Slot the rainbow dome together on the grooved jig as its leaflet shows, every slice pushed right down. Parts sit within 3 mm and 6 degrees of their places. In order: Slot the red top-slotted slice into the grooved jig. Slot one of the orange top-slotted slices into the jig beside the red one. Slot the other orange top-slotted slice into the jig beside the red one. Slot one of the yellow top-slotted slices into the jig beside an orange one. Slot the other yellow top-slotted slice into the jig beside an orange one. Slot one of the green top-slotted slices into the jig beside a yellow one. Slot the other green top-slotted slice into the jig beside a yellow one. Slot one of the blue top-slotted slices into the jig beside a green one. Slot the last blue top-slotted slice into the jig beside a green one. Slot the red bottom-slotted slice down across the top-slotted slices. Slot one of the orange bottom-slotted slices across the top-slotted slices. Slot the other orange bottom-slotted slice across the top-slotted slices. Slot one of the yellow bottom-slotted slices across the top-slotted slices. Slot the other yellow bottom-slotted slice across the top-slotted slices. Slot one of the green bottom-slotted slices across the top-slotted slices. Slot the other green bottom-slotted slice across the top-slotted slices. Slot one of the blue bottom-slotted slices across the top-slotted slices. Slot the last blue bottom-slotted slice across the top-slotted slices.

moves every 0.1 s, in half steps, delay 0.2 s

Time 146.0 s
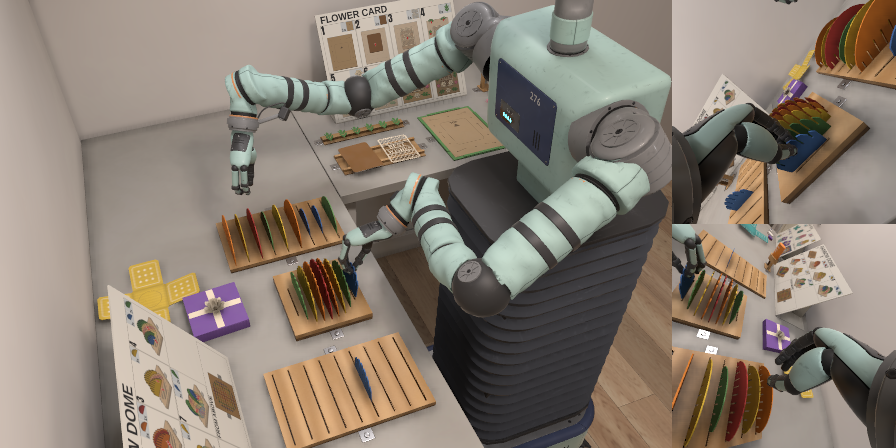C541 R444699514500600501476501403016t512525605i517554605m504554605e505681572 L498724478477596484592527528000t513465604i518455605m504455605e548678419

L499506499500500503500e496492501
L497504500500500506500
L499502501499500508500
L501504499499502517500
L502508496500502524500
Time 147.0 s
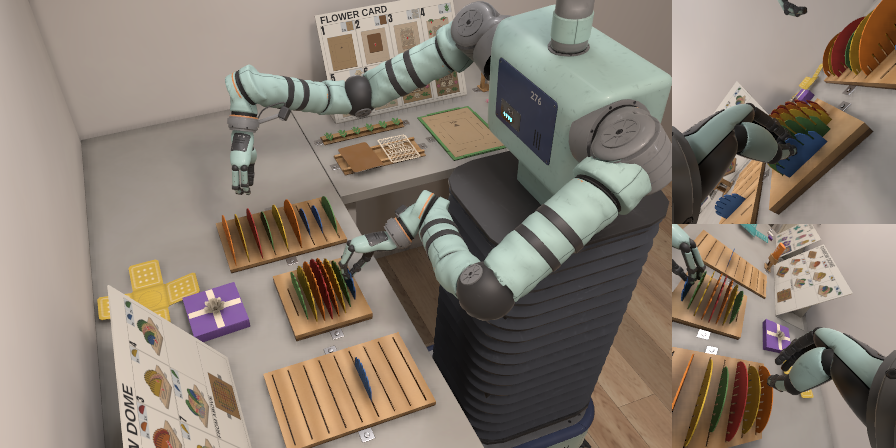C541 R445699514500600501476501403016t512525605i517554605m504554605e505680572 L496728477459590484586544526000t513465604i518454605m504455606e550680419

L501500499t500496499i500503499m500503499
Lt500499500i500501500m500501500
L500498497t500501500i500499500m500499500
L501496499t500502500i500499500m500498500
L504490499t500502500i500498500m500497500
L507480499t500502500i500497500m500496500e496494496
L508466501t500505500i500495500m500493500e495490494
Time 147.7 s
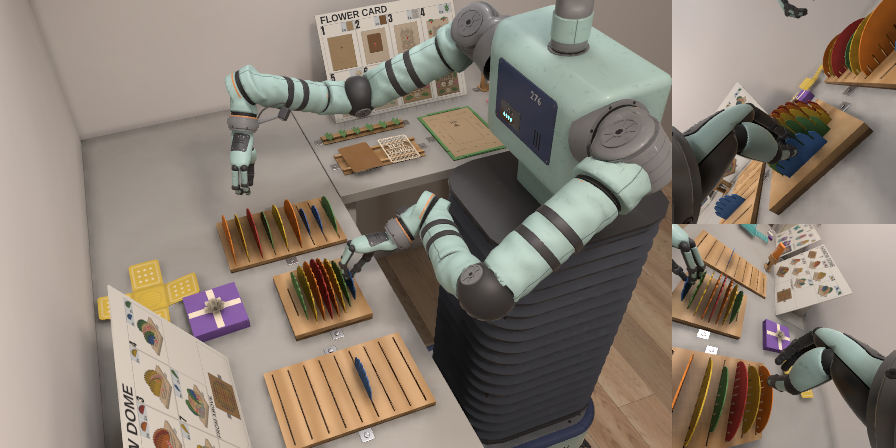C541 R444699514500600501476501403016t512525605i517554605m504554605e505680572 L497728477458590484586544526001t512467605i518453606m504454606e550680419

L507454496t500505500e499490490
L509438476i500498500m500497500e503478470
L507428451502498496500t500503500m500500499e508462445
L505448412505498488500e519440416
L505474381507498481500m500501500e538420395
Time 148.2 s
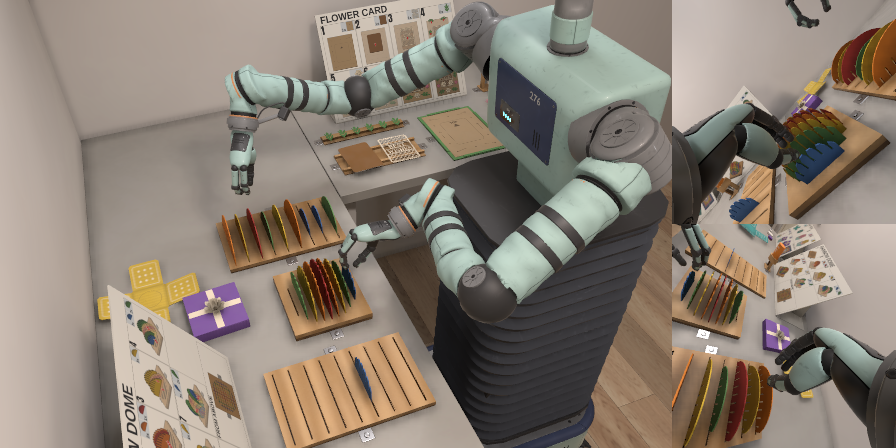C541 R444699514500600501476501403016t512525605i517554605m504554605e505681572 L498717475458590484586544526012t512472605i518448606m504447606e550678415

L505488370509498476500e555412396
L504492368510498475500e568412405
L504494368512496474500e574418421
L506500374510496475500e575432439
L504522393508498479500e559458461
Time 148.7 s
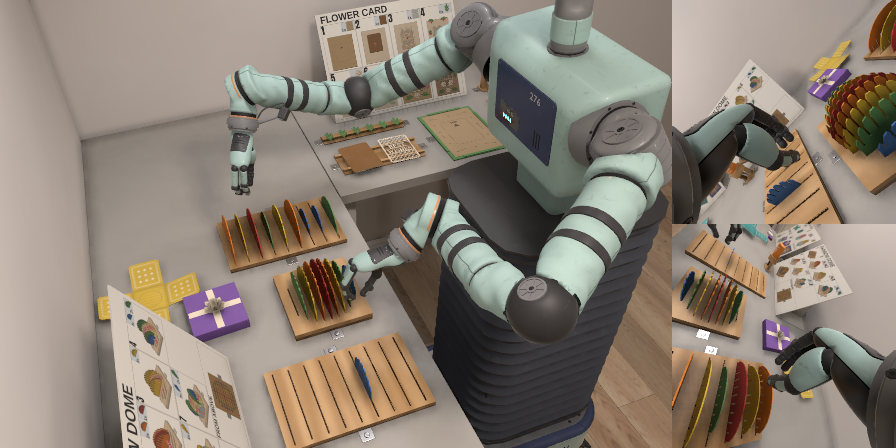C541 R444699514500600501476501403016t512525605i517554605m504554605e505681572 L500710444475596491592526530013t512474605i518448606m504448605e563657389

L502548418507498483500
L503562455
L501562486500500497500
L503550500
L503532503
